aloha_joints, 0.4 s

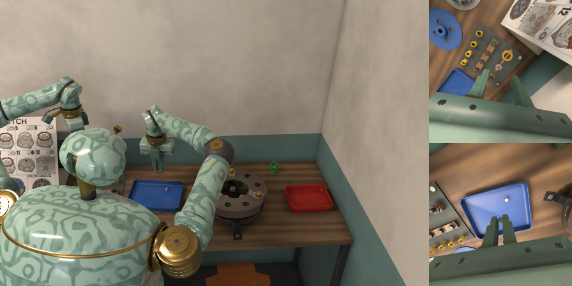R joints 125 8 -98 77 -106 108 22, 559 -2 111, 0 0 -100, 19 -98 0, 10. L joints 142 52 -102 103 -110 125 -40, 502 269 200, 1 0 -100, 73 68 1, 44. Torso joints 171. Base. Camera -512 -495 991, 81 22 -55, 27 -96 2
[2.472, 0.912, -1.774, 1.806, -1.923, 2.185, -0.697, 0.40, 2.174, 0.144, -1.712, 1.351, -1.855, 1.883, 0.391, 0.09, 0.171, 0.000, 0.000, 0.000]

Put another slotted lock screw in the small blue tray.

[2.472, 0.912, -1.773, 1.807, -1.922, 2.185, -0.696, 0.40, 2.073, 0.070, -1.732, 1.294, -1.893, 1.789, 0.427, 0.06, 0.171, 0.000, 0.000, 0.000]
